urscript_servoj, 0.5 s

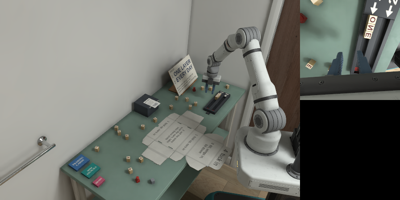R joints 62 40 101 0 40 39, 319 -483 82, -1 1 -100, -98 18 1, 31. Torso joints 516. Base. Camera 415 1089 1123, 15 -79 -59, -98 -19 1
servoj([1.0779, 0.7014, 1.7544, -0.0038, 0.6995, 0.6742])
rq_move(184)
set_torso([0.516])
set_base([0.000, 0.000, 0.0000])

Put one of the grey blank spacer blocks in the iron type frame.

servoj([0.8402, 0.8174, 1.5277, -0.0007, 0.8111, 0.5414])
set_base([0.000, 0.000, -0.0001])
